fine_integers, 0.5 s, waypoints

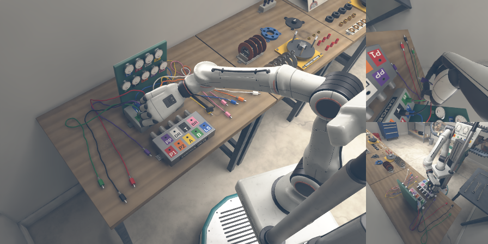R 472 477 167, 46 43 -78, -55 82 13, 1, tips 24 50 155, 26 79 157, 9 64 89, -14 61 79, -32 60 72. Base. Camera -175 574 1059, 54 -21 -82, -30 -95 5
47181,47685,16696,-6710,24175,4148,87,2431,4970,15463,2588,7929,15722,914,6444,8857,-1417,6096,7926,-3154,5996,7203,0,0,0

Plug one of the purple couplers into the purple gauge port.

57895,38669,16620,-7685,19116,5181,0,2856,7565,14061,3121,5426,14024,915,6442,8868,-1438,6034,7910,-3039,5918,7164,-35,-10,1
